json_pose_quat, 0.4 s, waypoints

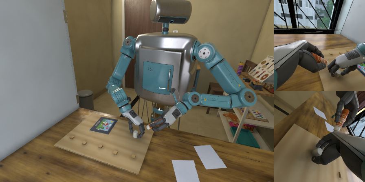R 399 22 791, 0 0 -100, 7 100 0, 34, tips 15 22 124, 24 71 125, 6 71 125. L 399 121 887, 18 -72 -67, -97 -25 0, 15, tips 15 -30 124, 24 -60 125, 6 -61 125. Base. Camera 925 339 1299, -79 -48 -39, -53 85 3
{"right": {"position": [0.399, 0.022, 0.791], "rotation": [0.002, -0.036, -0.999, 0.002], "gripper": 0.034, "thumb": [0.015, 0.022, 0.124], "index": [0.024, 0.071, 0.125], "middle": [0.006, 0.071, 0.125]}, "left": {"position": [0.399, 0.121, 0.887], "rotation": [0.248, 0.721, -0.562, 0.320], "gripper": 0.015, "thumb": [0.015, -0.030, 0.124], "index": [0.024, -0.060, 0.125], "middle": [0.006, -0.061, 0.125]}, "base": [0.000, 0.000, 0.000]}

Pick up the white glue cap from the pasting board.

{"right": {"position": [0.400, 0.021, 0.791], "rotation": [0.002, -0.039, -0.999, 0.001], "gripper": 0.021, "thumb": [0.015, 0.029, 0.124], "index": [0.024, 0.066, 0.125], "middle": [0.006, 0.063, 0.125]}, "left": {"position": [0.398, 0.122, 0.887], "gripper": 0.000, "thumb": [0.018, -0.053, 0.116], "index": [0.022, -0.048, 0.121], "middle": [0.006, -0.049, 0.120]}}
